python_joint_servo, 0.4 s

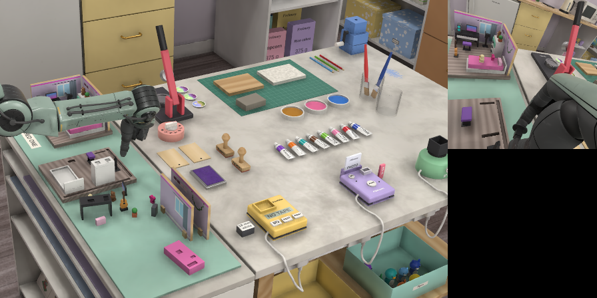R joints -8 26 63 39 -82 -57, 608 216 851, -23 10 -97, 39 92 0, 8, tips 20 36 149, 21 72 150, 8 53 80, -13 50 72. Torso joints 741. Camera 251 -1519 1951, 30 79 -53, 95 -32 5
arm.servo_j([-0.133, 0.460, 1.104, 0.673, -1.430, -1.000])
arm.gripper.move(0.008)
arm.move_thumb(0.020, 0.036, 0.149)
arm.move_index(0.021, 0.072, 0.150)
arm.move_middle(0.008, 0.053, 0.080)
arm.move_ring(-0.013, 0.050, 0.072)
torso.move(0.741)

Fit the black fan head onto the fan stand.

arm.servo_j([-0.165, 0.640, 0.806, 0.650, -1.653, -1.446])
arm.gripper.move(0.000)
arm.move_thumb(0.020, 0.043, 0.148)
arm.move_index(0.022, 0.065, 0.149)
arm.move_middle(0.008, 0.053, 0.079)
